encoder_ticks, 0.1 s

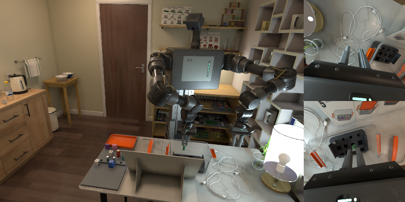R joints 76 13 -116 118 -71 -26 33, 343 -122 194, 1 -1 -100, -33 -95 1, 13. L joints 87 23 -118 111 -60 -18 -18, 448 158 233, 8 -5 -100, -23 -97 3, 26. Torso joints 925. Base. Camera 1248 -516 838, -92 18 -36, 18 98 3
2918,2200,724,3394,1245,1758,2423,13,3036,2304,701,3313,1367,1849,1847,26,925,0,0,2048

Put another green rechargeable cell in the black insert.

2877,2112,706,3287,1256,1713,2408,0,3037,2304,702,3314,1366,1849,1849,26,924,0,0,2048
